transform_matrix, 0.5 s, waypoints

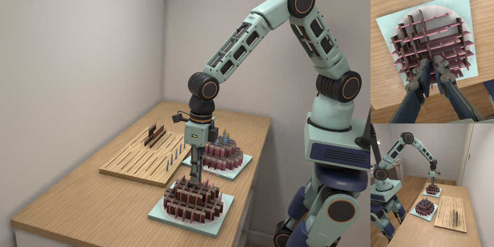R 413 351 116, 0 0 -100, -8 -100 0, 10. Base. Camera 212 1281 669, 24 -90 -37, -96 -28 6
matrix: 0.997 -0.082 0.000 0.413 -0.082 -0.997 -0.003 0.351 0.000 0.003 -1.000 0.116; gripper: 0.010
base: 0.000 0.000 0.000

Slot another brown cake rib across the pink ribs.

matrix: 0.997 -0.082 -0.001 0.412 -0.082 -0.997 -0.003 0.342 -0.001 0.003 -1.000 0.117
